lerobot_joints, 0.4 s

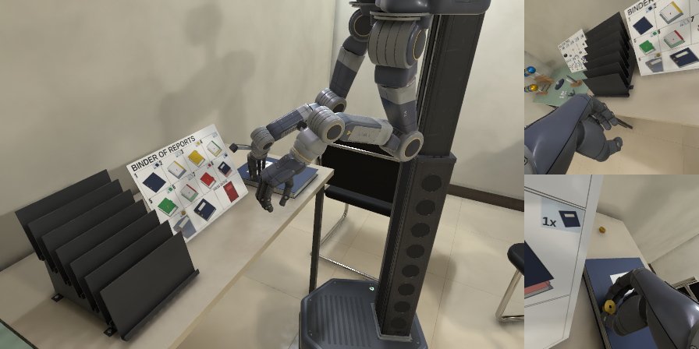R joints 17 22 -58 57 -17 -83 113, 464 -204 45, 0 0 -100, 30 -96 0, 20, tips 15 29 124, 21 63 125, 4 65 126, -13 58 122, -28 60 110. L joints 55 -20 -21 126 6 -72 -22, 343 301 241, 0 0 -100, -97 -26 0, 20, tips 15 -29 124, 21 -64 126, 4 -64 125, -12 -65 122, -28 -67 109. Torso joints 759. Base. Camera 296 1095 739, 9 -88 -47, -100 -10 -1
{"right_j1.pos": 17.2, "right_j2.pos": 21.7, "right_j3.pos": -57.6, "right_j4.pos": 56.9, "right_j5.pos": -16.9, "right_j6.pos": -82.5, "right_j7.pos": 113.3, "right_grip.pos": 21, "right_thumb_x.pos": 14.9, "right_thumb_y.pos": 29.4, "right_thumb_z.pos": 124.2, "right_index_x.pos": 21.5, "right_index_y.pos": 63.3, "right_index_z.pos": 125.1, "right_middle_x.pos": 4.3, "right_middle_y.pos": 65.0, "right_middle_z.pos": 126.0, "right_ring_x.pos": -12.9, "right_ring_y.pos": 58.2, "right_ring_z.pos": 121.8, "right_little_x.pos": -27.7, "right_little_y.pos": 60.1, "right_little_z.pos": 109.6, "left_j1.pos": 54.6, "left_j2.pos": -20.3, "left_j3.pos": -21.1, "left_j4.pos": 125.7, "left_j5.pos": 6.0, "left_j6.pos": -72.0, "left_j7.pos": -21.9, "left_grip.pos": 21, "left_thumb_x.pos": 15.1, "left_thumb_y.pos": -29.4, "left_thumb_z.pos": 124.3, "left_index_x.pos": 21.0, "left_index_y.pos": -64.2, "left_index_z.pos": 125.5, "left_middle_x.pos": 4.1, "left_middle_y.pos": -64.5, "left_middle_z.pos": 125.3, "left_ring_x.pos": -12.5, "left_ring_y.pos": -65.0, "left_ring_z.pos": 121.7, "left_little_x.pos": -27.6, "left_little_y.pos": -67.2, "left_little_z.pos": 109.2, "t1.pos": 758.8, "forward.pos": 0.0, "left.pos": 0.0, "turn_left.pos": 0.0}

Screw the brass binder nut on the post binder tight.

{"right_j1.pos": 40.0, "right_j2.pos": 8.9, "right_j3.pos": -64.6, "right_j4.pos": 68.6, "right_j5.pos": -30.0, "right_j6.pos": -61.5, "right_j7.pos": 80.8, "right_grip.pos": 34, "right_thumb_x.pos": 15.0, "right_thumb_y.pos": 22.0, "right_thumb_z.pos": 124.3, "right_index_x.pos": 21.5, "right_index_y.pos": 69.3, "right_index_z.pos": 125.2, "right_middle_x.pos": 4.1, "right_middle_y.pos": 70.3, "right_middle_z.pos": 124.9, "right_ring_x.pos": -12.8, "right_ring_y.pos": 70.5, "right_ring_z.pos": 121.8, "right_little_x.pos": -27.7, "right_little_y.pos": 71.4, "right_little_z.pos": 109.6, "left_j1.pos": 54.6, "left_j2.pos": -20.4, "left_j3.pos": -21.0, "left_j4.pos": 125.5, "left_j5.pos": 6.1, "left_j6.pos": -71.8, "left_j7.pos": -22.0, "left_grip.pos": 20, "left_thumb_x.pos": 15.1, "left_thumb_y.pos": -29.8, "left_thumb_z.pos": 124.4, "left_index_x.pos": 21.0, "left_index_y.pos": -64.7, "left_index_z.pos": 125.5, "left_middle_x.pos": 4.1, "left_middle_y.pos": -64.0, "left_middle_z.pos": 125.5, "left_ring_x.pos": -12.5, "left_ring_y.pos": -64.9, "left_ring_z.pos": 121.7, "left_little_x.pos": -27.6, "left_little_y.pos": -67.1, "left_little_z.pos": 109.1, "t1.pos": 759.9, "forward.pos": 0.0, "left.pos": -0.1, "turn_left.pos": 0.0}
